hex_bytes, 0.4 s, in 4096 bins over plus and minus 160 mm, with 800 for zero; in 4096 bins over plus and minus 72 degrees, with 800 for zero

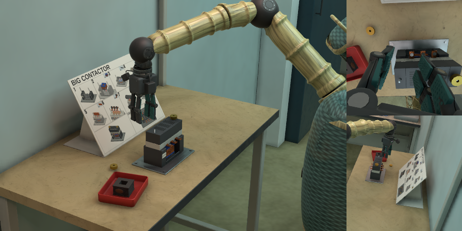R -92 761 1738, 0 100 0, 76 0 65, 46. Camera 937, 1 40 92, 100 -1 0

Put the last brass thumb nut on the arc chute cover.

87E52B9597F97FE2F695F
